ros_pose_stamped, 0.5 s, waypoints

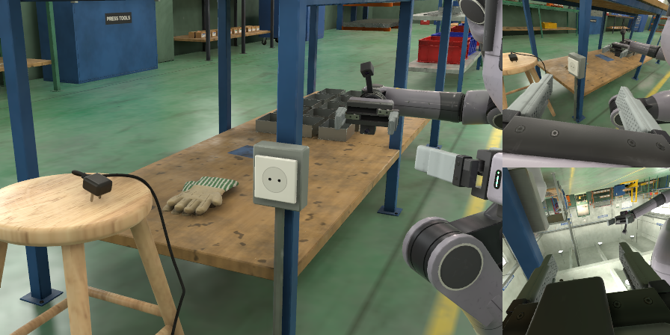R 195 -400 544, 59 80 -6, -81 59 -2, 94. L 334 56 608, 1 -100 -9, -99 0 -10, 94. Camera 782 579 794, -32 -90 -29, -94 33 1
right_pose: {position: {x: 0.1953, y: -0.3998, z: 0.5442}, orientation: {x: -0.336, y: 0.646, z: 0.302, w: 0.615}}
right_gripper: {position: 0.0940}
left_pose: {position: {x: 0.3339, y: 0.0561, z: 0.6084}, orientation: {x: 0.495, y: -0.546, z: 0.504, w: 0.450}}
left_gripper: {position: 0.0940}

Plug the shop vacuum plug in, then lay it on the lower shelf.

right_pose: {position: {x: 0.2248, y: -0.3575, z: 0.5417}, orientation: {x: -0.098, y: 0.712, z: 0.436, w: 0.541}}
left_pose: {position: {x: 0.3340, y: 0.0561, z: 0.6087}, orientation: {x: 0.495, y: -0.546, z: 0.504, w: 0.450}}
